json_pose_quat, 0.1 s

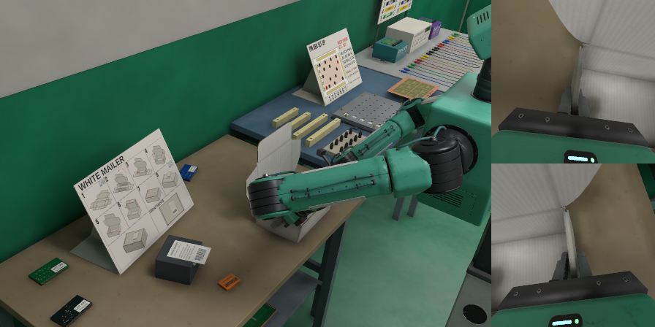R 542 -123 41, 58 2 -82, 5 -100 1, 19. L 531 120 41, 59 2 -81, 4 -100 0, 8. Base. Camera -146 1413 1152, 46 -72 -52, -81 -58 9
{"right": {"position": [0.542, -0.123, 0.041], "rotation": [0.004, -0.953, -0.023, -0.303], "gripper": 0.019}, "left": {"position": [0.531, 0.120, 0.041], "rotation": [0.005, -0.951, -0.018, -0.308], "gripper": 0.008}, "base": [0.000, 0.000, 0.000]}

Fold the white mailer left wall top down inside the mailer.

{"right": {"position": [0.542, -0.123, 0.039], "rotation": [0.003, -0.956, -0.027, -0.293], "gripper": 0.026}, "left": {"position": [0.534, 0.121, 0.035], "rotation": [0.004, -0.955, -0.020, -0.297], "gripper": 0.026}, "base": [0.000, 0.000, -0.001]}
